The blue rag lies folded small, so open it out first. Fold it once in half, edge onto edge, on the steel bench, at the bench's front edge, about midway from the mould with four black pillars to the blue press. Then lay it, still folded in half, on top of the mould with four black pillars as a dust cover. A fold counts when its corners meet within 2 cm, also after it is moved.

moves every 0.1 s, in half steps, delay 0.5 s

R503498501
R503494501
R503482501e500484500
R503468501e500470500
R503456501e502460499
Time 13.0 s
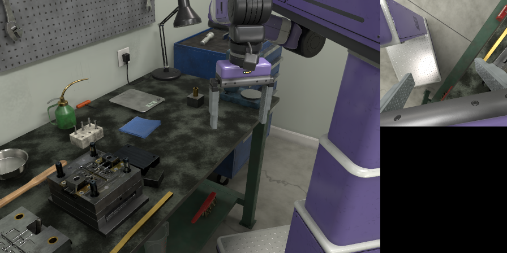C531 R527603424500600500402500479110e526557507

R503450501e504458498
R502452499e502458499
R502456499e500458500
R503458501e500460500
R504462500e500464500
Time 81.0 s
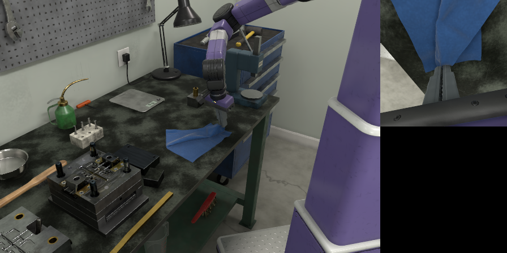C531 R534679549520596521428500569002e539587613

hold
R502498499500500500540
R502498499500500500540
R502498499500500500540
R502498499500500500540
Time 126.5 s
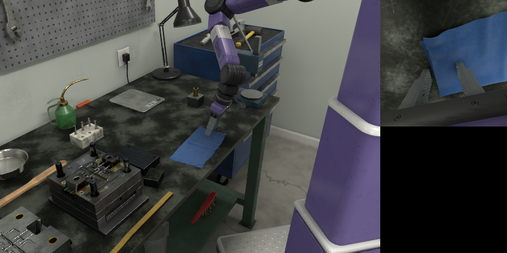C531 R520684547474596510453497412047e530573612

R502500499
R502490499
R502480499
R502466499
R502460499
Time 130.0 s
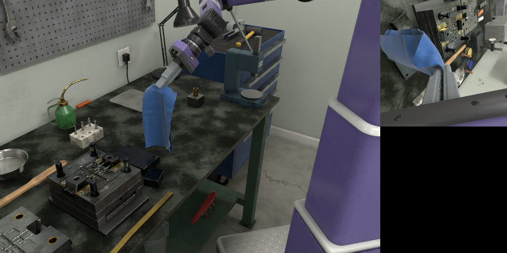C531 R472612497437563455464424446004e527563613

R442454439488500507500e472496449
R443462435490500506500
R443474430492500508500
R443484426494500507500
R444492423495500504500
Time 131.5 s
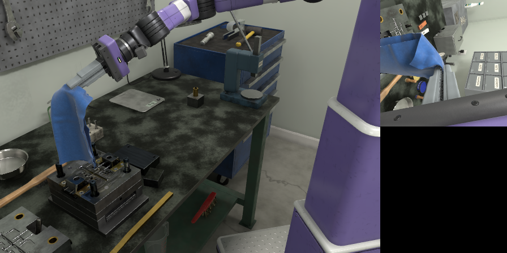C531 R422591442428540443476409465004e507560560

R500498496
hold
hold
hold
hold
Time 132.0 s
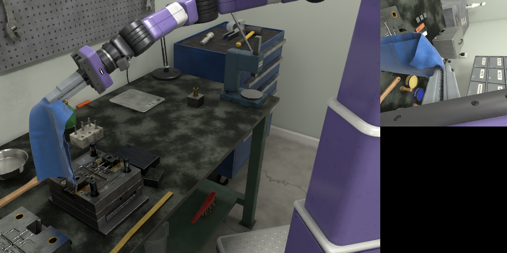C531 R414593430429541443476410465004e508558541

hold
hold
hold
hold
hold
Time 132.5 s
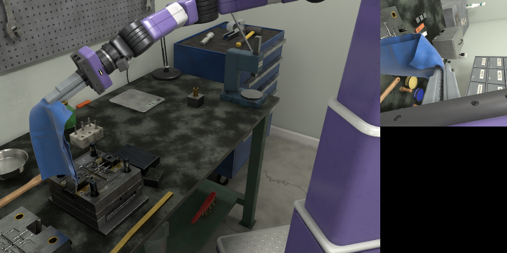C531 R414593430428541443476410465004e508558541

hold
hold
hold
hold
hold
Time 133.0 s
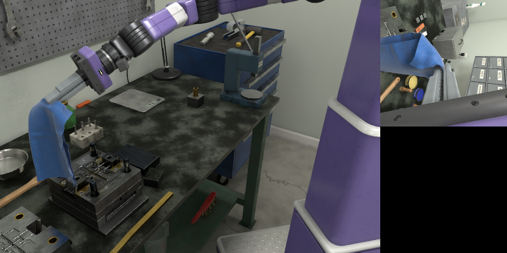C531 R414593430428541443476410465004e508558541

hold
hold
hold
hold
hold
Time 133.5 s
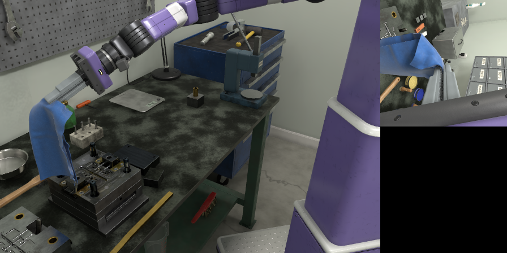C531 R414593430428541443476410465004e508558541

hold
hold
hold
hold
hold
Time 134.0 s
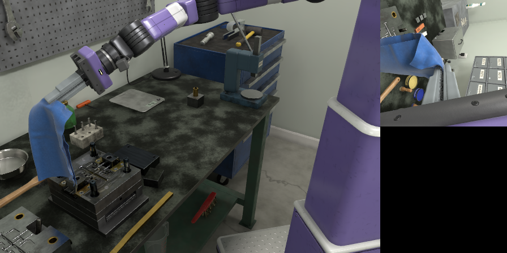C531 R414593430428541443476410465004e508558541

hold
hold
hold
R498506490
R493514483
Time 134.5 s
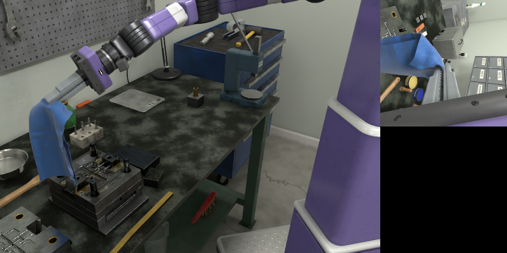C531 R414593430428541443476410465004e508558541

R494518481
R496520484
R499524487
R500528494500502500500
R503528501502502499500
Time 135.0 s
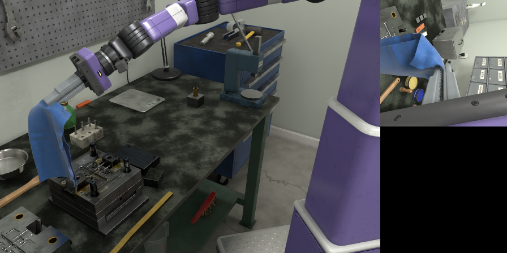C531 R414595428429541443476410465004e509558539

R508526508506500498500
R517524521508500494500
R525524533513500490500
R530524542517500489500e487480538
R534526546519500488500e488478540
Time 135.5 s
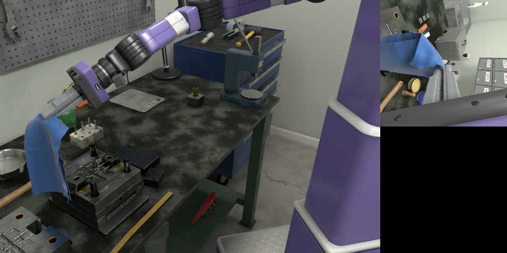C531 R412602425428541444475410465004e511561532

R534528546518500486500e491482536
R532534545518500486500e493484529
R531538543518500486500e496492521
R530540542519500488500e497496514
R529542540519500488500
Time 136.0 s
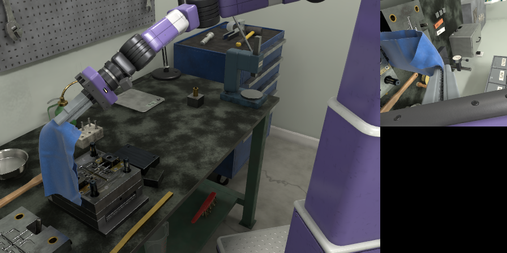C531 R418610433431552449469416455004e509561538

R529542538519500488500
R527542539518500486500
R529544538518500486500
R528546536519500488500
R525548535519500488500
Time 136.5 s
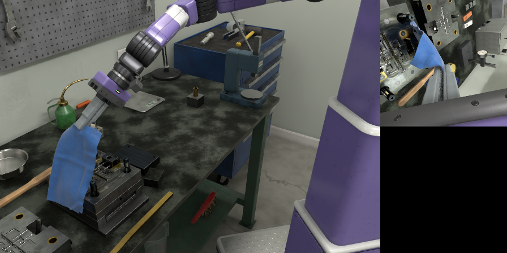C531 R426620445439568460460429442004e508558546

R525550533519500488500
R524550531519500488500
R523548529517500489500
R522544528515500489500
R518538523513500490500
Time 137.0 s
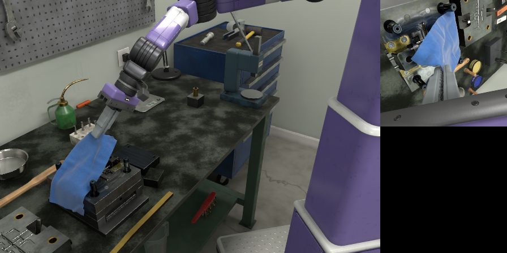C531 R433633455447580472453445431004e507558547

R513530516510500494500
R508514510
hold
R503496501
hold
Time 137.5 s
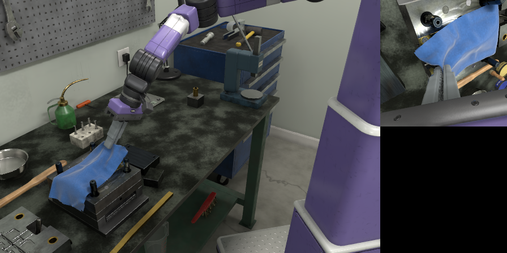C531 R438647463456589485448462423003e508561544

hold
R502496499500500500540
R502496499500500500540
R502498499500500500540
R502498499500500500540
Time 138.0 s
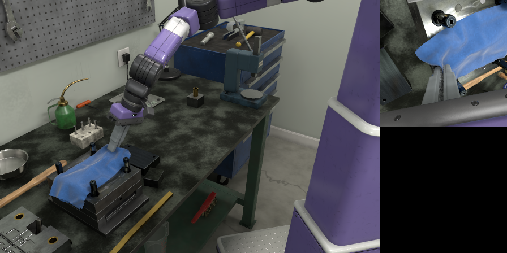C531 R439650465458590488447466422003e509562543

R502496499500500500526
R503496501
hold
hold
R503494501
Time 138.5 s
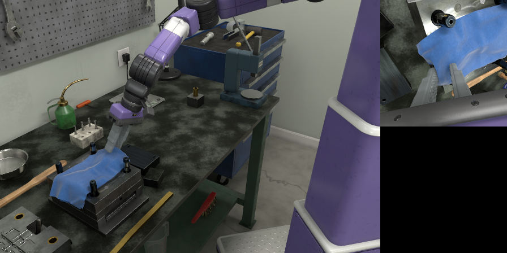C531 R439651465458590488447466422035e509562543

R506482504498500501500
R508468510494500502500
R510462513492500506500
R512462514488500507500
R522456521481500512500
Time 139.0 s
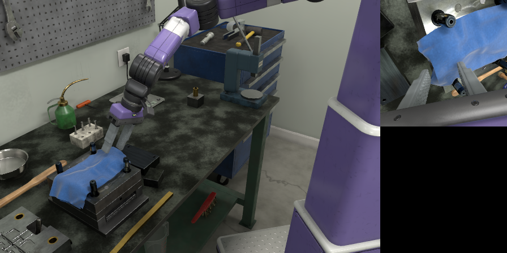C531 R439650465458590488447466422050e509562543

R530450531476500516500
R546454544476500516500
R558464552478500515500
R562474556481500512500
R559478554484500509500
